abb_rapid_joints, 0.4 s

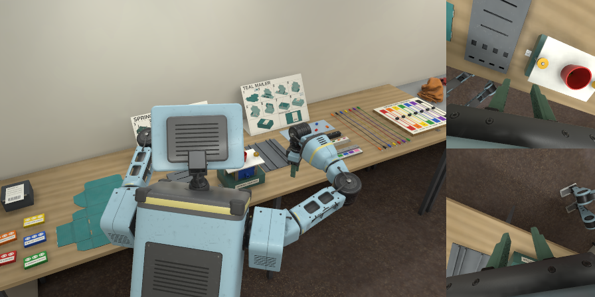R joints 135 53 -88 93 -81 102 148, 537 -324 979, -1 0 -100, -96 28 0, 38. L joints 137 9 -83 75 102 -103 -69, 536 11 1022, 0 1 -100, 69 -73 -1, 38. Torso joints 334. Base. Camera -747 -271 2002, 80 17 -58, 20 -98 -1
T_ROB_R: MoveAbsJ [135.1,53.1,-87.8,93.5,-81.1,102.4,147.6], vmax, fine, tool0;
T_ROB_R: g_MoveTo 37.9;
T_ROB_L: MoveAbsJ [137.0,8.9,-82.9,74.7,101.7,-103.4,-68.6], vmax, fine, tool0;
T_ROB_L: g_MoveTo 37.9;
Set_torso [334.4];
Set_base [0.0,0.0,0.0];

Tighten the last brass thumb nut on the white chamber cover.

T_ROB_R: MoveAbsJ [135.1,53.1,-87.8,93.5,-81.1,102.5,147.6], vmax, fine, tool0;
T_ROB_L: MoveAbsJ [141.4,11.9,-83.4,82.4,107.8,-103.6,-62.9], vmax, fine, tool0;
